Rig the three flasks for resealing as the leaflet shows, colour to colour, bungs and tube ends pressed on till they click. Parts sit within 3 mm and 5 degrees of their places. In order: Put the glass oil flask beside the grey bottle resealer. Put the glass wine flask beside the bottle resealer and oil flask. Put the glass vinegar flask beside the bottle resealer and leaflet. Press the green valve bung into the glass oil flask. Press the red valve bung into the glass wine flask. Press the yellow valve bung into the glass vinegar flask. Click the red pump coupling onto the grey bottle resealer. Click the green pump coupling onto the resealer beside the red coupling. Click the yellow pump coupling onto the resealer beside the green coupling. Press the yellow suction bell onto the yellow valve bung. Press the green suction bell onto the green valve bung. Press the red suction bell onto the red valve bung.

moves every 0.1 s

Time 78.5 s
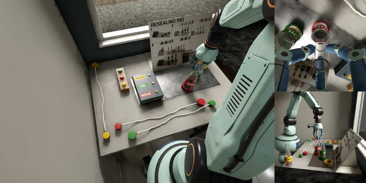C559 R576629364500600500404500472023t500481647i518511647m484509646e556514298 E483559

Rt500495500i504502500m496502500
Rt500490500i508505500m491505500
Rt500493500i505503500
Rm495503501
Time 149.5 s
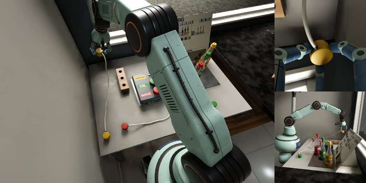C559 R444631398470595505408470524036t500474646i524513646m477512646e507549324 E483559

R547483492499481499500
R549489488499481500500m519492492
R550493486499481500500
R549496486499482499500
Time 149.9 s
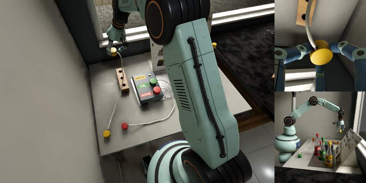C559 R467625393470595496405470494036t500474646i524513646m478512646e518538321 E483559

R549498487499481499500
R550499487499481499500
R550501487500481499500
R549505487500481499500
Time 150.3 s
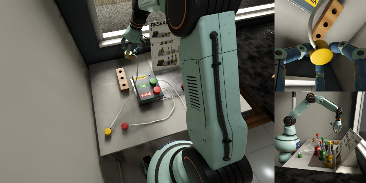C559 R489625387473595488410470467036t500474646i524513646m478512646e528531318 E483559

R548509488499481499500
R546515489499481499500
R544522489499481499500
R539527489500482499500
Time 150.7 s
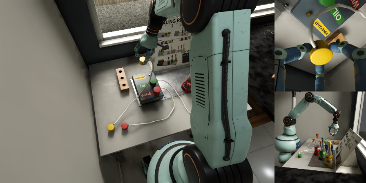C559 R508633382477595480423470444036t500474646i524513646m478512646e535530319 E483559

R533528490500484499500m519493492
R524523493500487500500
R515516496500491500500
R507509498
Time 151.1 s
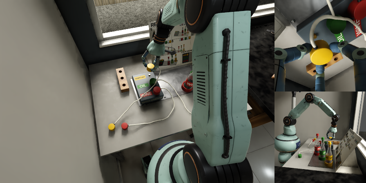C559 R518642379481595477434470432036t500474646i524513646m478513646e539533322 E483559

R502503499500499499500
R500500500
hold
hold
hold
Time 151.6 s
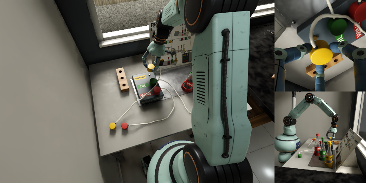C559 R518642379481595477433470431036t500474646i524513646m478513646e539533322 E483559

R500506500501499499500t500516493i477488489m522491490
R499513499501498499500t500523489i469483482m530486483
R498518499502497499500t500524488i468483481m531485482
R499520499502497499500i468482480m532485481
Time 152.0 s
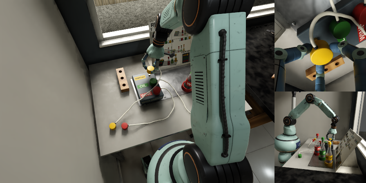C559 R518647379483596478435472429035t500475645i524513646m478513645e538535324 E483559

R499516499502498500500
R500511499501499500500
R500508500
R500507500
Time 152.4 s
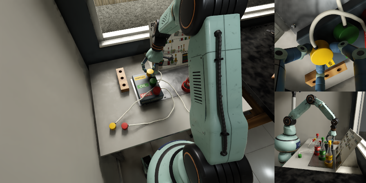C559 R517653379484596479436474428035t500476645i524513646m478513645e537537326 E483559

R500507500
R500507500
R500509499
R500511499
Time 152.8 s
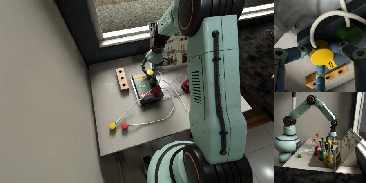C559 R517655379484596479436474427035t500476645i524514646m478513645e537538327 E483559

R499513498
R499514498m530482481
R499511498
hold
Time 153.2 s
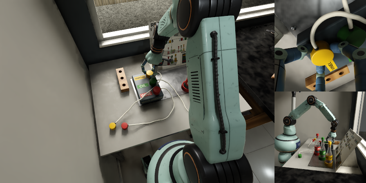C559 R517657379484596479436474427035t500476645i523514646m478513645e536539328 E483559

hold
R499507498
R500504498
R500500499
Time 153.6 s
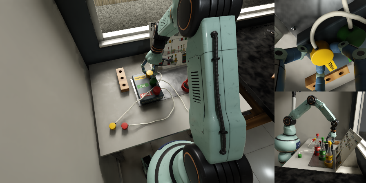C559 R517656379484596479436474427035t500476645i524514646m478513645e537539327 E483559

R500498499
R500498499
hold
R501498500
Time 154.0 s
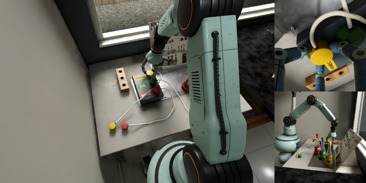C559 R517656379484597479436474427035t500476645i524513646m478512645e537538326 E483559

hold
Rt500518492i475486487m524487487
Rt500506498i491495497m509495497
R500499500t500499500i501500500m499500500
Rt500497500i502501500m498501500
Ri502501500m498501500
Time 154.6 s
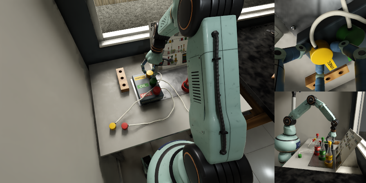C559 R517656379484596479436474428041t500472646i526515646m475513646e537538327 E483559

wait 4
Ri501501499
hold
hold
hold
R500492499
R500484499500501500500t500494500i506504501m495504500
